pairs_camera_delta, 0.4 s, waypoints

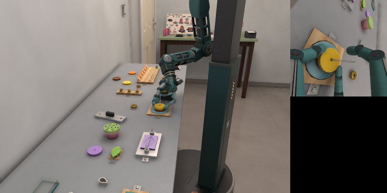R 70 32 1199, -45 81 -37, -89 -46 7, 54, tips 0 -39 152, 24 14 150, -34 20 152. Base. Camera 560, -1 -92 -40

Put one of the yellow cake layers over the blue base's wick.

position x=+0 y=+0 z=+0 rotation rx=-0.4 ry=-0.3 rz=-0.1 grip=+2 thumb thumb_x=+0 thumb_y=-1 thumb_z=+0 index index_x=+2 index_y=+1 index_z=+0 middle middle_x=-1 middle_y=+1 middle_z=+0 | base forward=+0 left=+0 turn_left=+0.1
